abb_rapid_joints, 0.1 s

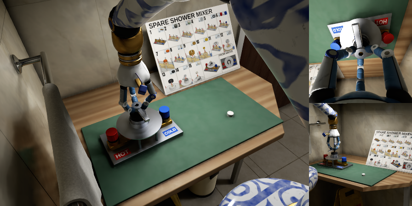R joints -29 36 -22 89 15 58 -48, 555 125 147, 1 0 -100, 63 78 1, 25, tips 0 -20 146, 19 10 146, -17 10 145. Torso joints 526. Camera 76 300 566, 69 -34 -64, -48 -87 -6
MoveAbsJ [-29.3,35.7,-21.9,89.2,15.2,57.7,-48.1], vmax, fine, tool0;
g_MoveTo 24.6;
Set_thumb [0.0,-19.9,145.8];
Set_index [18.6,10.0,146.1];
Set_middle [-17.2,10.2,145.5];
Set_torso [526.4];

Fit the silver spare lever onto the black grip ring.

MoveAbsJ [-29.2,36.1,-21.7,89.7,15.4,56.8,-48.3], vmax, fine, tool0;
g_MoveTo 9.8;
Set_thumb [0.0,-8.8,140.6];
Set_index [2.5,0.9,137.3];
Set_middle [-2.7,3.0,138.2];
